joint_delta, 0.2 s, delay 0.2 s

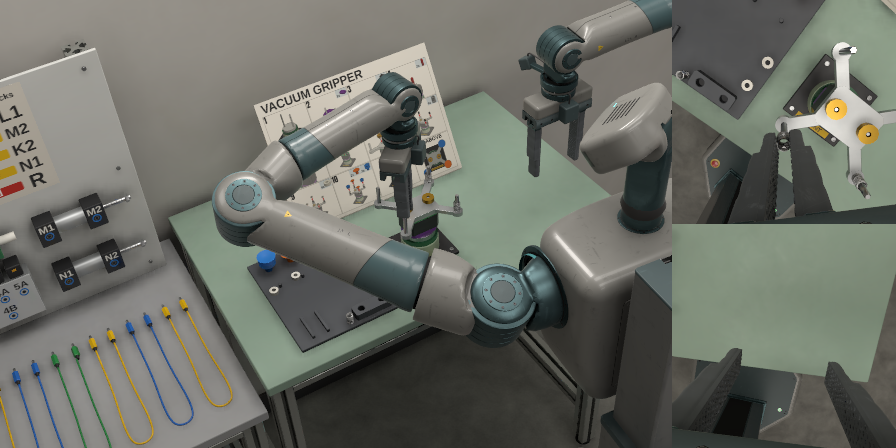R joints 117 32 -96 124 -66 85 -95, 446 -101 178, 0 0 -100, 9 -100 0, 84. L joints 112 49 -89 126 112 -96 -51, 454 225 185, 0 0 -100, 78 -63 0, 13. Torso joints 617. Base. Camera -773 725 1355, 71 -21 -67, -37 -92 -11

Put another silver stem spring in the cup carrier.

L477506475521462529506488 B500500500
